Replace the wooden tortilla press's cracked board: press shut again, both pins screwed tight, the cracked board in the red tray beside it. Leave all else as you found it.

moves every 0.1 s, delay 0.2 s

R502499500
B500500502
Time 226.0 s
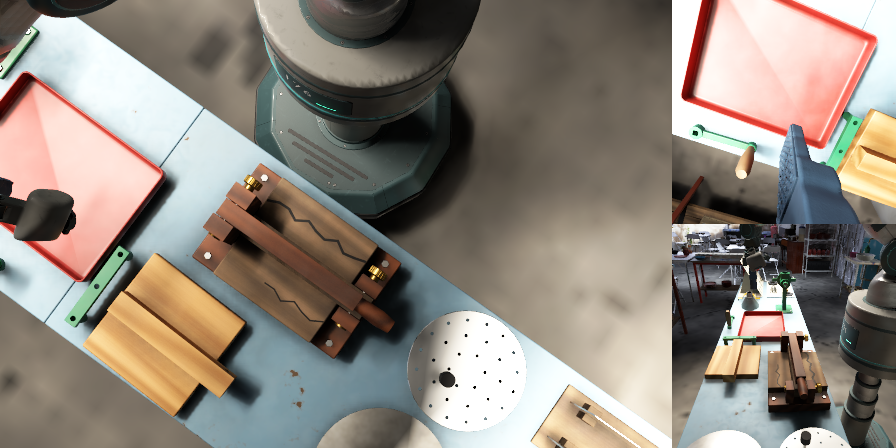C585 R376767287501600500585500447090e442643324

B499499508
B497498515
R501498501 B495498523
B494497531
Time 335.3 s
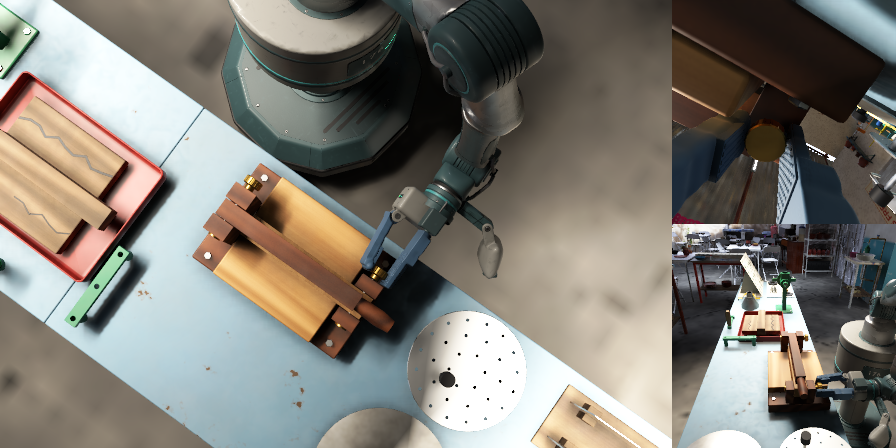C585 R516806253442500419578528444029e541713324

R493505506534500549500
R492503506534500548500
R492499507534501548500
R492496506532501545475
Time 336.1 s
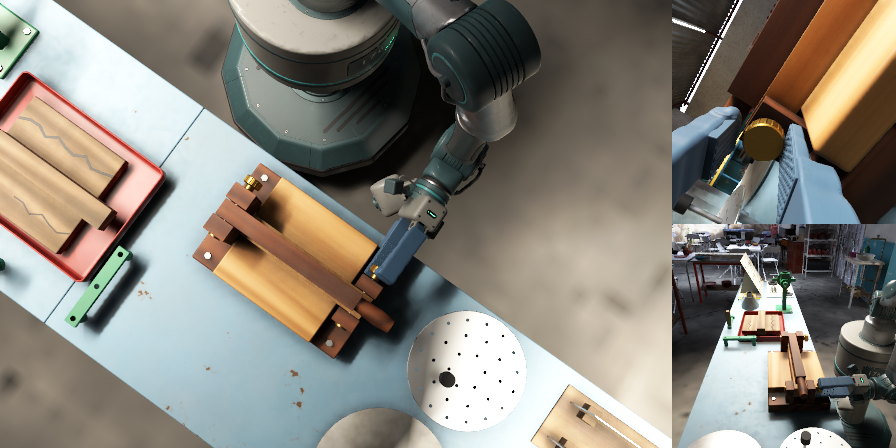C585 R512809256443500418472594519029e540715322

R503499499485500480500
R506498497472500462500
R507497497466499453500
R506495497465499451500
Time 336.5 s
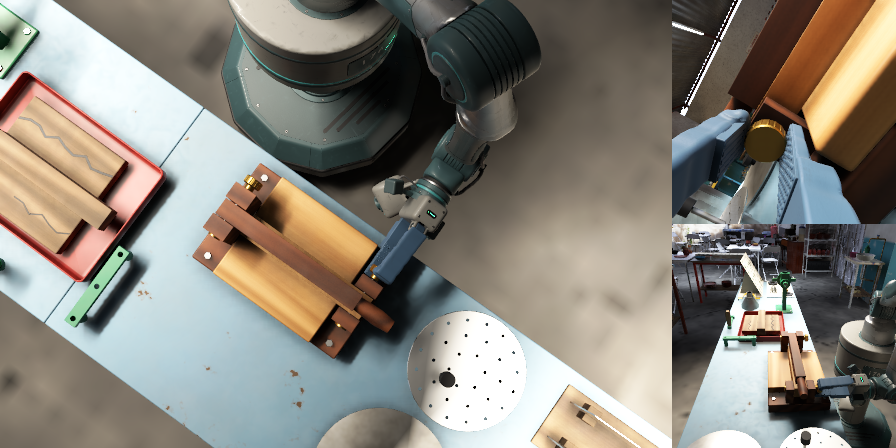C585 R513809255442500418492600505029e541716322

R506494498465498452500
R505493498465498452500
R504492499465499452500
R503492500470499459515
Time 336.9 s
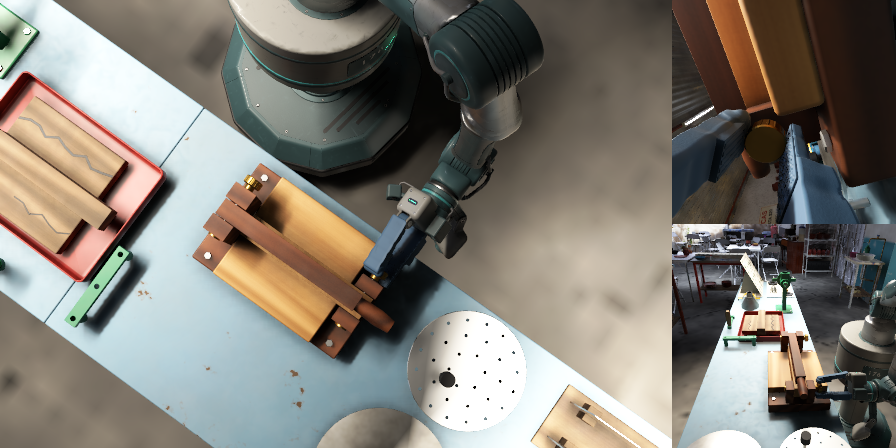C585 R515808253442500418559570458029e541714323

R503498500494499492500
R503505499520499528500
R500509501532499547500
R496508504534500550500
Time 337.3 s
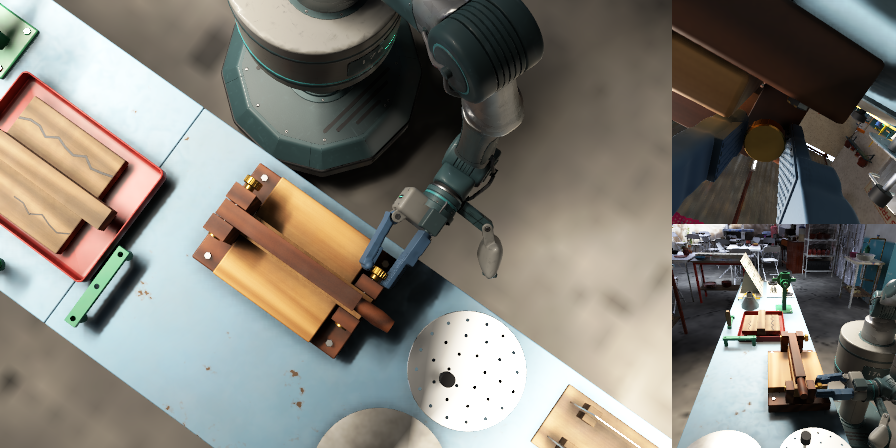C585 R517807253443500418576536446044e541714323

R493505506534501549500
R492502506535501548500
R491499506535501548500
R492496506532501545475
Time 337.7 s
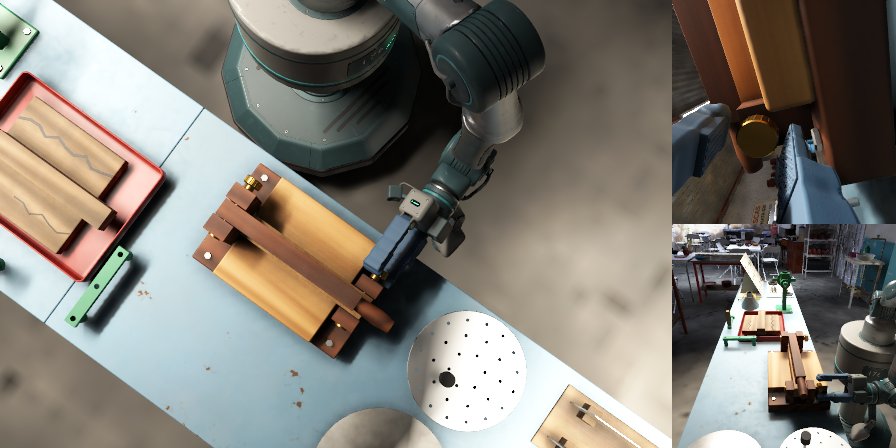C585 R515810254443499418533591476044e542717322

R496496504520500529500
hold
hold
R499499502497501496500
